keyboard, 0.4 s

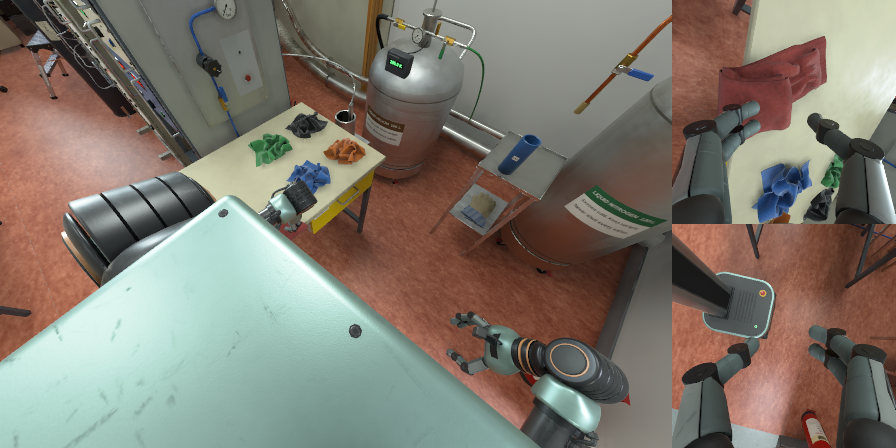R 293 625 39, -35 90 24, 43 -7 90, 55, tips 0 -36 145, 12 35 147, -12 36 147. L -193 694 418, -42 87 24, -76 -49 43, 53, tips 0 35 146, 12 -35 147, -12 -35 147. Base. Head 40 60. Camera 1547, 0 87 50, 100 0 0

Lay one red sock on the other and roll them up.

R> d1 L> d45 f16 s23 i3 e7 j5 x1 index 0 1 0
